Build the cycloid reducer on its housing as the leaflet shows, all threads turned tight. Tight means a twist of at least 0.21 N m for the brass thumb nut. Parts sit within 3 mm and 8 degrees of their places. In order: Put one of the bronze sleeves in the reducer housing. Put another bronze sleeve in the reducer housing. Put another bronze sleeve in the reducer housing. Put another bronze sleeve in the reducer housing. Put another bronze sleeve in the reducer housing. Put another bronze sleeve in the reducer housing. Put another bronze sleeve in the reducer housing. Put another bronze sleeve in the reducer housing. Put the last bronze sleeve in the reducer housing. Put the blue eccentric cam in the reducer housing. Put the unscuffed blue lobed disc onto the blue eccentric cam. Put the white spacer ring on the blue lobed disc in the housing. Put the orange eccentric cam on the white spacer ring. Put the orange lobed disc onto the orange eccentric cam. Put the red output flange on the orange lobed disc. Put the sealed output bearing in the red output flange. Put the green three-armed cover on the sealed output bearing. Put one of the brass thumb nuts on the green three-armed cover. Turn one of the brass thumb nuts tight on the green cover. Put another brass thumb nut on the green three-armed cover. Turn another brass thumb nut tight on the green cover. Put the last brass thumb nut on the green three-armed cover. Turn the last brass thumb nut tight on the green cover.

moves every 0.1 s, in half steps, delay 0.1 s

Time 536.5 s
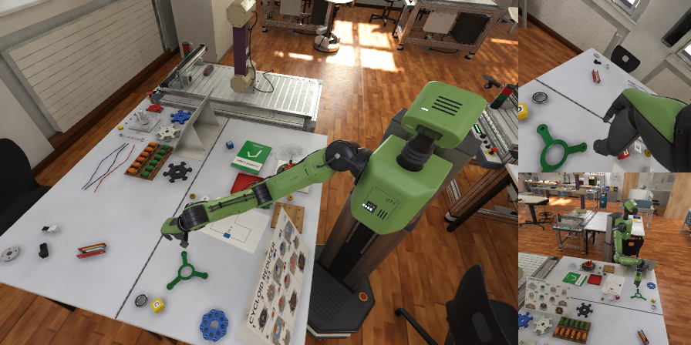C548 R428721359500600500405500531023t515520625i515573625m506544574r490541566e510696396

B545499489
B540499490
B535500492
B530500494
B525500494
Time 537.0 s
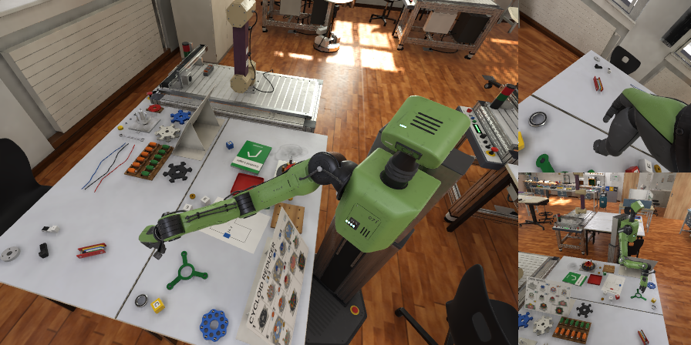C548 R412721350500600500406500534023t515520625i515573625m506544574r490541566e495696385

B519500494
B513500496
B508500497
hold
hold
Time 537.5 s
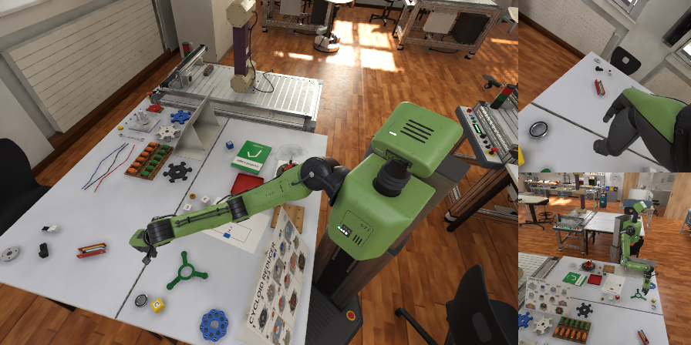C548 R407721347500600500407500536023t515520625i515573625m506544574r490541566e488696380

hold
R500502500 B500500500
R500514500e500514500
R501532498e500532500
R500548500e500546500
